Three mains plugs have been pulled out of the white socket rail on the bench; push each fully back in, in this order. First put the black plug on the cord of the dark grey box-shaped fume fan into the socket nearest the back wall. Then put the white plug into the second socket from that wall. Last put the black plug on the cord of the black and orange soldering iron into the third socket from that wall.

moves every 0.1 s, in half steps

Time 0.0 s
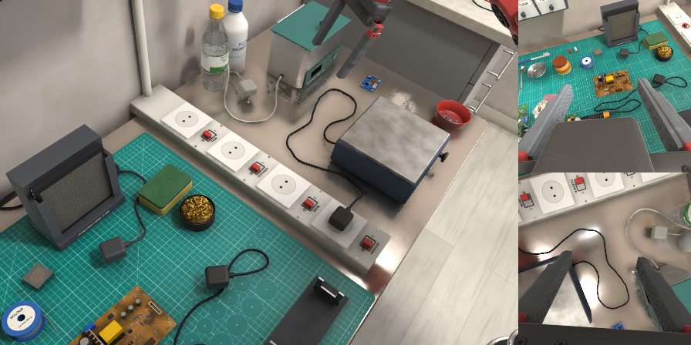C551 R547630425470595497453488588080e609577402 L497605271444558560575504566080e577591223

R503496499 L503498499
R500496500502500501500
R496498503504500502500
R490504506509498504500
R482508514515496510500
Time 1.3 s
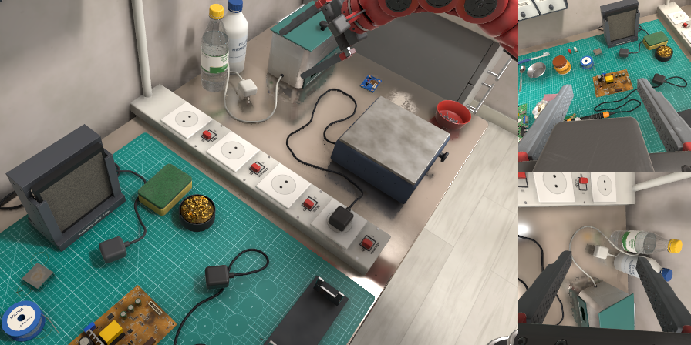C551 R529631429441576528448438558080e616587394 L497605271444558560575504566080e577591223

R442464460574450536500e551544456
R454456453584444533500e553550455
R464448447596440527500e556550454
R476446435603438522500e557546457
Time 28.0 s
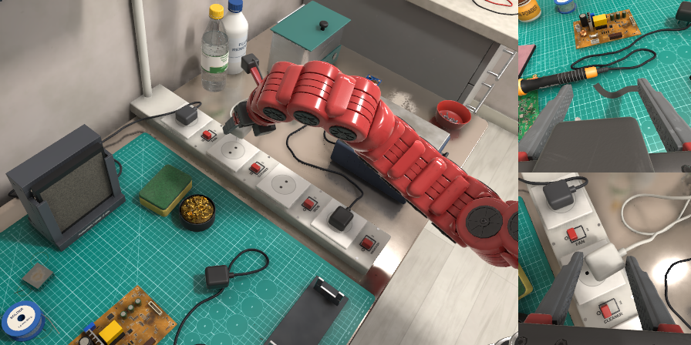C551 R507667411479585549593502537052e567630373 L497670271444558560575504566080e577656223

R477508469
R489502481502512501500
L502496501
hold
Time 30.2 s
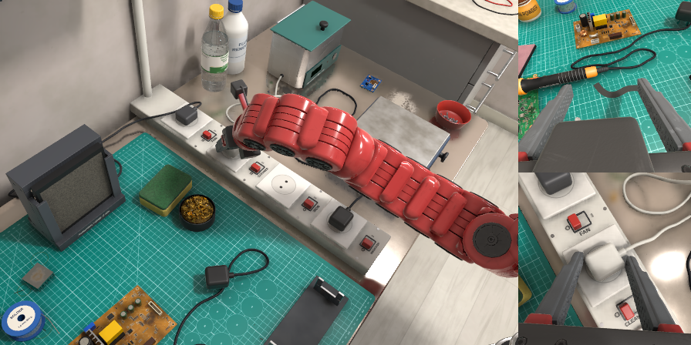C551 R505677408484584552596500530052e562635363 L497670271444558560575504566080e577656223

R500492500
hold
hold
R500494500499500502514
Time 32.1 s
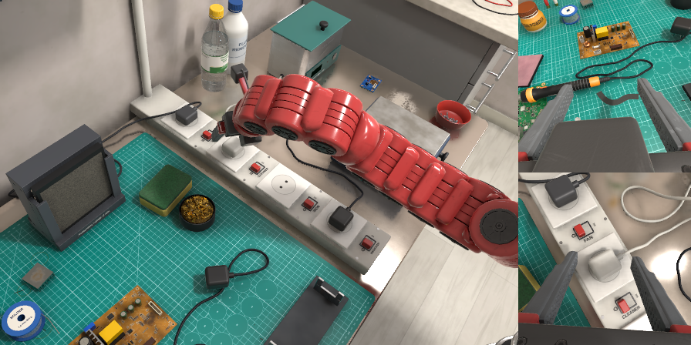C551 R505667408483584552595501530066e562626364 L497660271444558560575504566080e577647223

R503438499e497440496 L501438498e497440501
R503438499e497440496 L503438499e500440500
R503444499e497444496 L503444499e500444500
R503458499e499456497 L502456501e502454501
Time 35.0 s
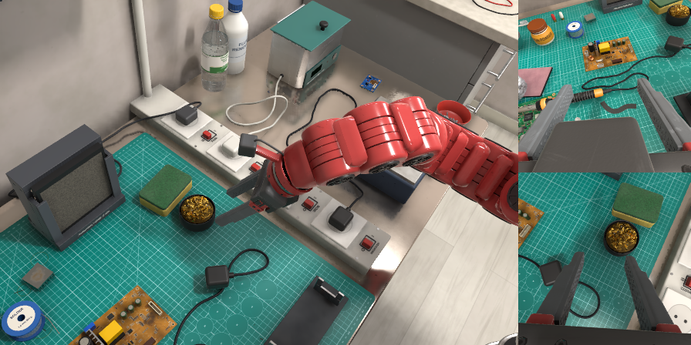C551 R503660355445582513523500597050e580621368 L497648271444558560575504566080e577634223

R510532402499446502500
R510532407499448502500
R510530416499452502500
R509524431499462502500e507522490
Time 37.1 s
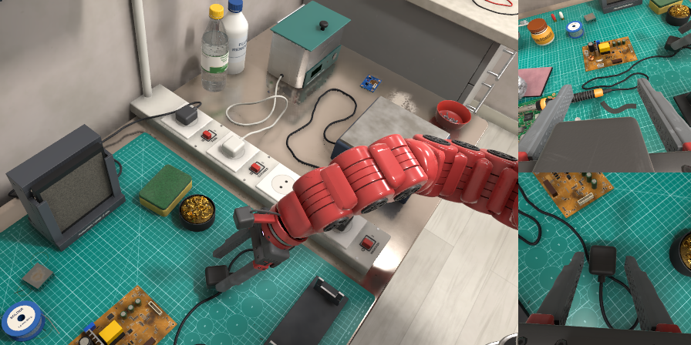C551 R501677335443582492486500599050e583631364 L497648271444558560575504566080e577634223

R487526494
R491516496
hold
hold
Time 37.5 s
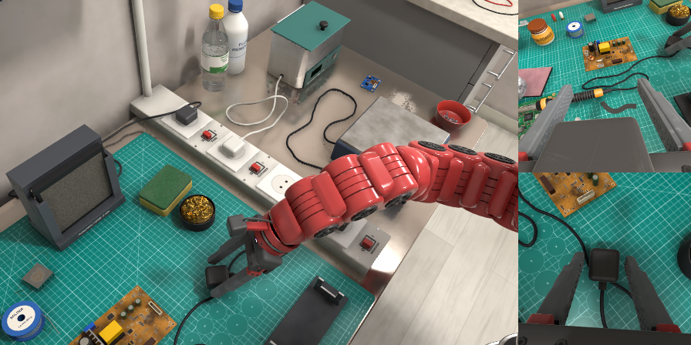C551 R499680334444582491485500599050e582633362 L497648271444558560575504566080e577634223

R503498499502500501460
R502498501500500500460
R502498501500500500460
R500498500500500500460
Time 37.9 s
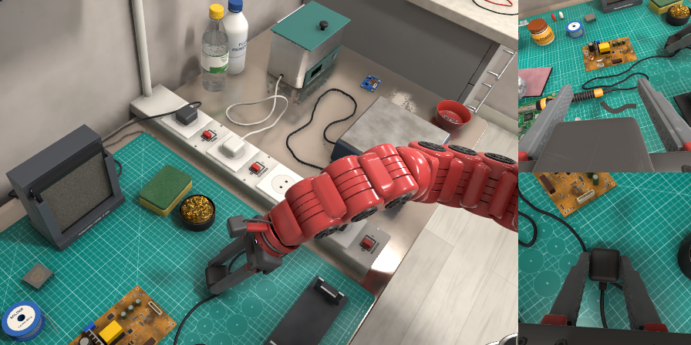C551 R499681334443582491485500599035e582633362 L497648271444558560575504566080e577634223

R500498500500500500490
R500498500500500500490
R503498499500500500490
hold
hold
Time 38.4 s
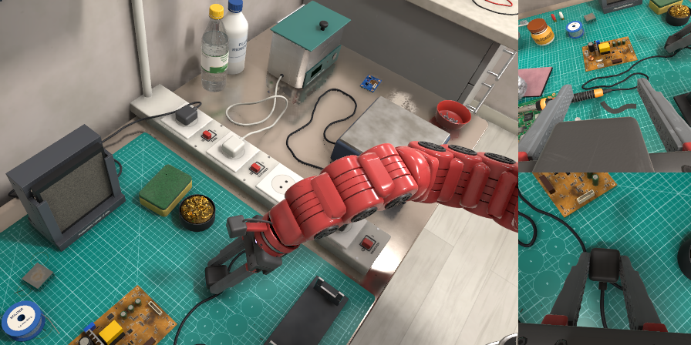C551 R499681334443582491485500599035e582633362 L497648271444558560575504566080e577634223

hold
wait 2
R504480500
R508460502
R513434509e497472516
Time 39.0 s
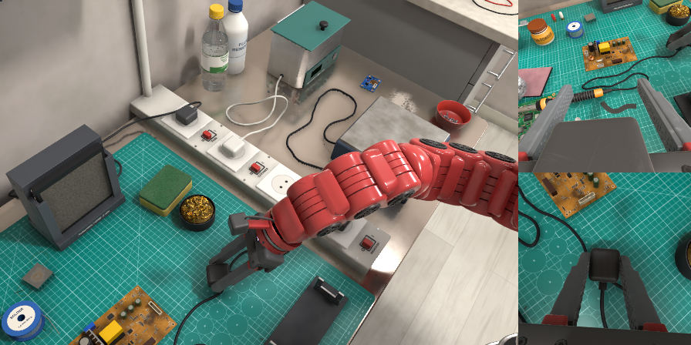C551 R500677334443582492485500599035e582632363 L497648271444558560575504566080e577634223

R516420521500498500500e498466526
R520422550500486500500e511466550
R525436581500472500500e522470573
R527452609500462500500
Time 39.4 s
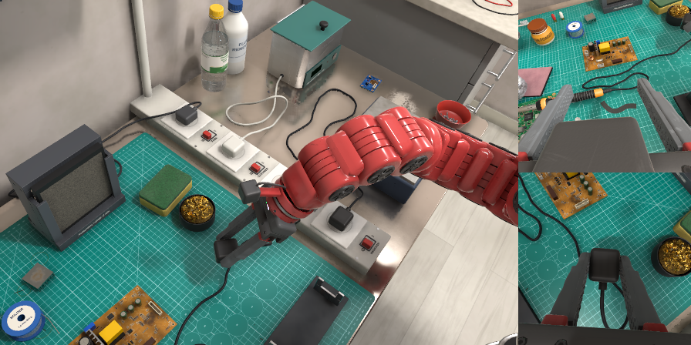C551 R503666342444582487477500597035e583627369 L497648271444558560575504566080e577634223

R529466626500458500500
R533476632500456500500
R536482631499454502500
R542490632499452502500
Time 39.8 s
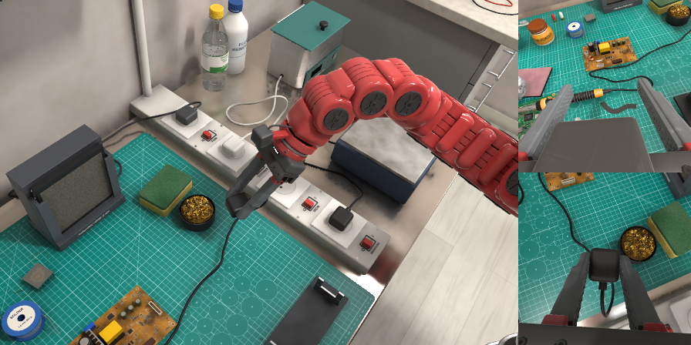C551 R508663362450582473454501589035e588624383 L497648271444558560575504566080e577634223

R548496628501450503500
R554500627502452501500
R562506624502454501500
R568510611503456499500
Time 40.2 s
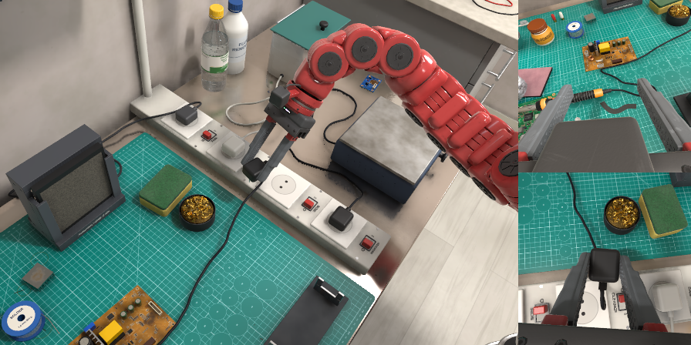C551 R516664383457581461433500574035e590622394 L497648271444558560575504566080e577634223

R570512593502460501500
R573516542503470499500
R568516498
R559518467
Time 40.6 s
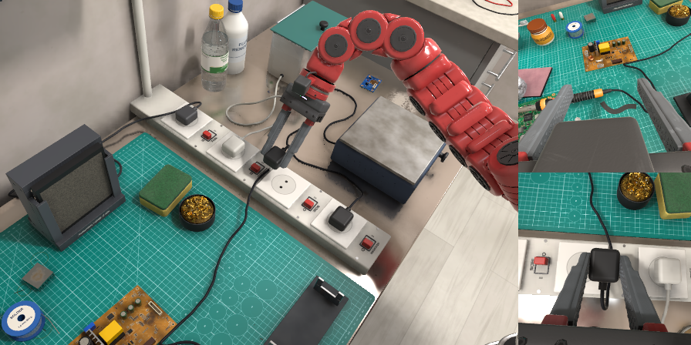C551 R526667390463582456423500563035e593621399 L497648271444558560575504566080e577634223

R545512458
R529506468
hold
R506498492
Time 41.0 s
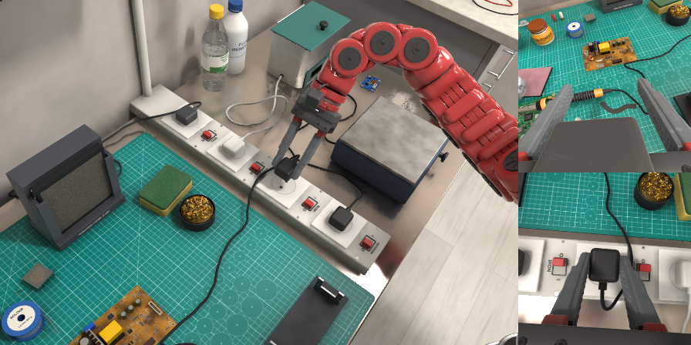C551 R531668385464582455422500562035e600624399 L497648271444558560575504566080e577634223

hold
hold
R504508497500498500500
R504520495
R505528494500496500500
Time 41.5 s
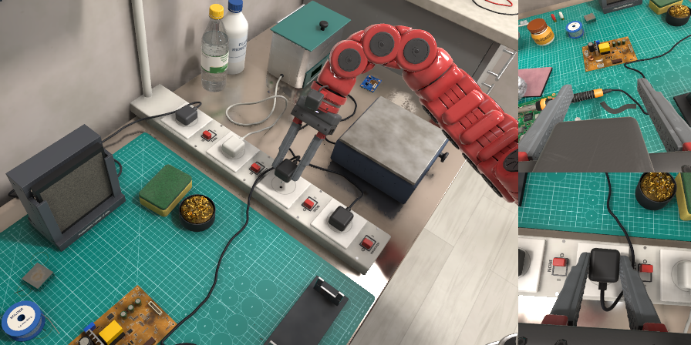C551 R531669385464582455422500562035e600625398 L497648271444558560575504566080e577634223

R504530495
R504532497
R503536499502500501500
R504540497
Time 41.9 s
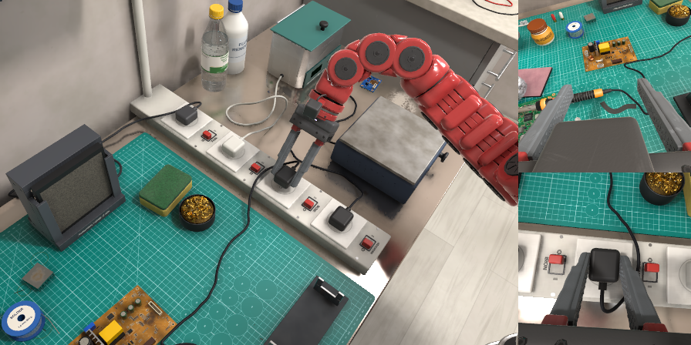C551 R531674385464582455421500561035e600627397 L497648271444558560575504566080e577634223

R504542497
R504534497
hold
R504514497
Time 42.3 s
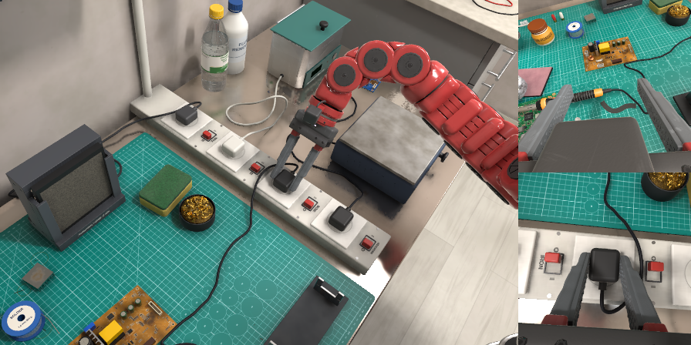C551 R531677385463581455421499561035e600629397 L497648271444558560575504566080e577634223

R504506497
R504500497
R504496497
R504494497
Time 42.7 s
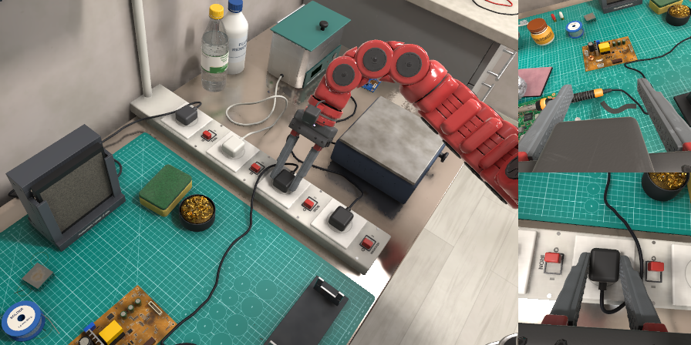C551 R531677385464582455421499561035e600629397 L497648271444558560575504566080e577634223

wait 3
R504496497501500498514
R504498497
hold
R504494497
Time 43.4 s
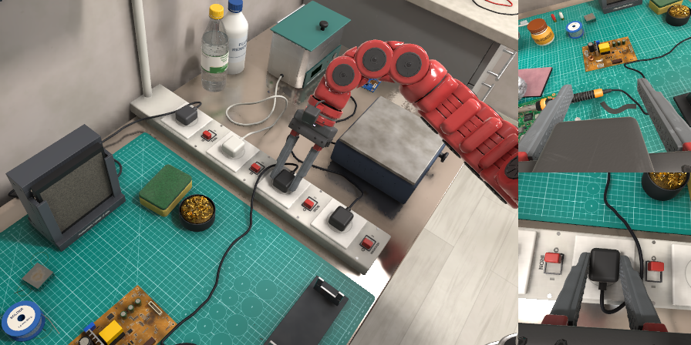C551 R531677385464582455421500562035e600629397 L497648271444558560575504566080e577634223

R507478499
R509456504500500500540
R512422512500506500532
R514394518500512500500
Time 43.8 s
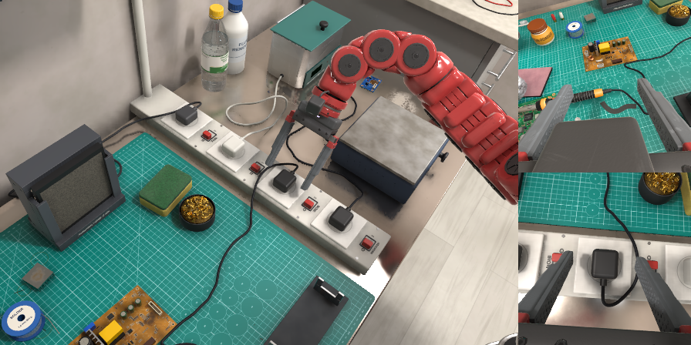C551 R532670386464582456422500563080e601626398 L497648271444558560575504566080e577634223

R515376523500522500500
R517372524500528500500e531434533
R515390523498528499500
R514414518497524501500
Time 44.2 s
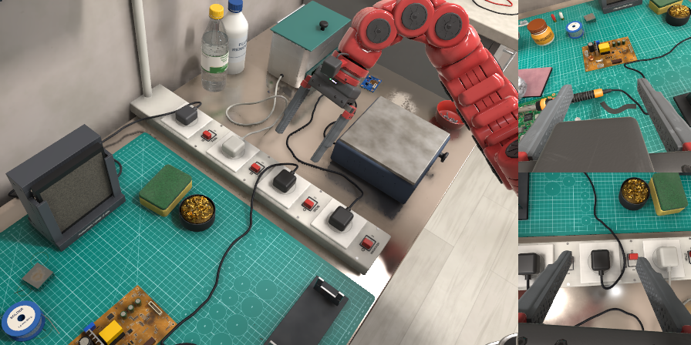C551 R534652390458582462432499573080e606615403 L497648271444558560575504566080e577634223

R510448512
hold
hold
hold
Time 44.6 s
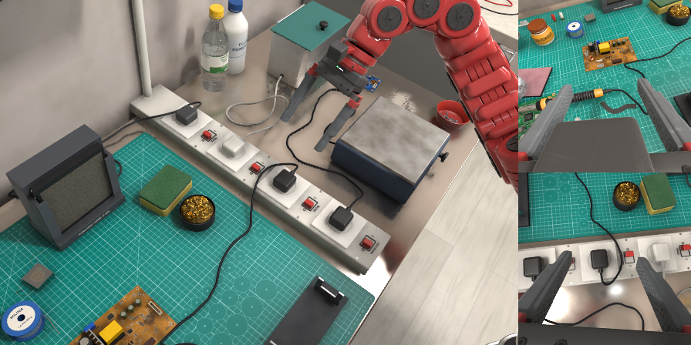C551 R535647391456582463435500576080e608612404 L497648271444558560575504566080e577634223

R501496498500500500500
hold
hold
hold
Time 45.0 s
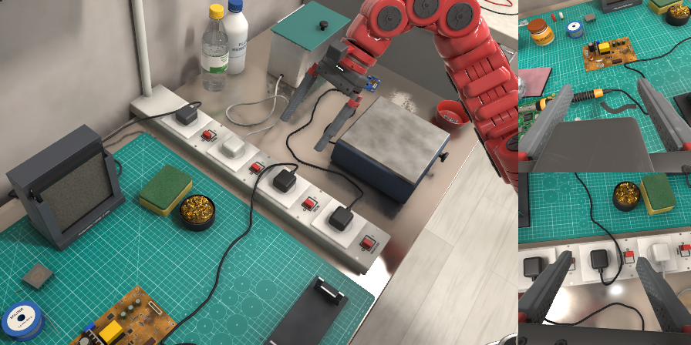C551 R535647391456582463435500576080e607612404 L497648271444558560575504566080e577634223

hold
hold
hold
hold
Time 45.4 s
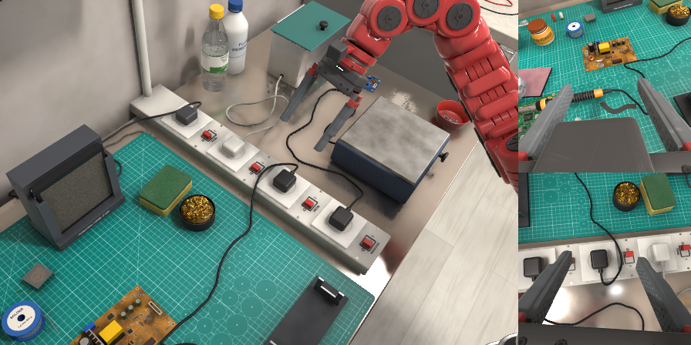C551 R535647391456582463435500576080e607612404 L497648271444558560575504566080e577634223

done
